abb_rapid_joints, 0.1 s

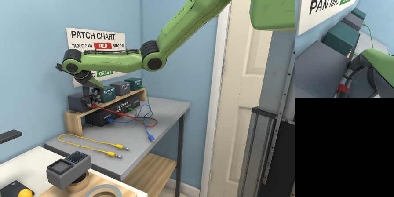R joints 25 36 63 -110 125, 421 -548 929, 8 -8 -99, -82 -57 -3, 13, tips 15 33 124, 23 62 125, 7 61 124, -10 43 56. Torso joints 829. Base. Camera 533 217 1174, -43 -85 -29, -89 45 -1
MoveAbsJ [25.1,36.1,62.8,-109.9,125.4], vmax, fine, tool0;
g_MoveTo 13.3;
Set_thumb [15.1,33.2,124.1];
Set_index [23.4,61.6,125.2];
Set_middle [6.9,61.4,123.6];
Set_ring [-9.7,43.1,55.6];
Set_torso [829.2];
Set_base [0.0,0.0,0.0];

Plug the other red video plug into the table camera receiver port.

MoveAbsJ [26.3,36.2,60.5,-108.3,125.0], vmax, fine, tool0;
g_MoveTo 0.4;
Set_thumb [18.2,54.3,116.1];
Set_index [21.5,51.0,121.9];
Set_middle [6.1,52.1,119.4];
Set_ring [-9.7,42.6,55.8];
